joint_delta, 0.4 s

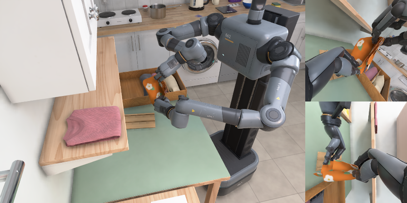R joints 65 45 -64 128 28 -115 47, 519 -96 1100, 18 -62 -77, 96 29 0, 1, tips 17 40 122, 24 57 124, 6 58 124, -14 43 56. L joints 45 40 -48 91 125 -48 7, 516 -66 987, -62 -71 -33, -75 66 0, 0, tips 16 -42 124, 24 -54 126, 6 -50 124, -14 -43 56. Torso joints 688. Base. Camera 956 689 1699, -34 -69 -64, -88 47 -5

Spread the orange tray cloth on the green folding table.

R498499501500498500499499t501507498i500496499m500497499r500500500 L500500500498500499499500t503483494i499510497m500507497r500500500 T546 B500500500
